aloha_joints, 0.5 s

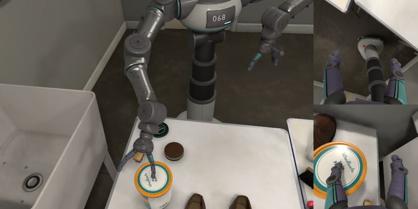R joints 79 44 80 48 52 46 -47, 506 -423 155, 53 -47 -71, -35 -88 32, 83, tips 0 -49 96, 8 49 97, -8 50 97. L joints 119 32 59 122 104 66 -10, 274 98 220, 0 0 -100, 0 -100 0, 83, tips 0 50 96, 8 -49 97, -8 -49 97. Torso joints 322. Camera 869 -415 766, -69 13 -71, 27 96 -8
[2.076, 0.567, 1.032, 2.125, 1.824, 1.152, -0.182, 1.00, 0.000, 0.050, 0.096, 0.008, -0.049, 0.097, -0.008, -0.049, 0.097, 1.376, 0.766, 1.396, 0.838, 0.901, 0.802, -0.827, 1.00, 0.000, -0.049, 0.096, 0.008, 0.049, 0.097, -0.008, 0.050, 0.097, 0.322]

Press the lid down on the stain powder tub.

[2.080, 0.570, 1.034, 2.130, 1.825, 1.153, -0.181, 1.00, 0.000, 0.050, 0.096, 0.008, -0.049, 0.097, -0.008, -0.049, 0.097, 1.429, 0.819, 1.377, 0.959, 0.881, 0.887, -0.806, 1.00, 0.000, -0.052, 0.095, 0.008, 0.049, 0.097, -0.008, 0.049, 0.097, 0.321]
